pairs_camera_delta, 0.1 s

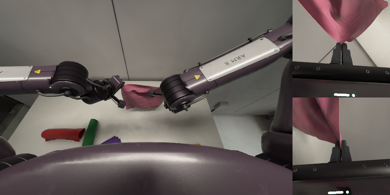R 105 -58 533, 0 -34 94, 0 -94 -34, 2. L -134 -61 532, 18 -21 96, -70 65 28, 2. Base. Head 0 58. Camera 1641, 0 -53 -85

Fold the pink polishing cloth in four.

R: position x=+1 y=-1 z=+1 rotation rx=+0.1 ry=+0.0 rz=+0.0 grip=+1 | L: position x=+1 y=-1 z=+1 grip=+1 | base forward=-5 left=+4 turn_left=-1.2 | head pan=+0.0 tilt=-0.1
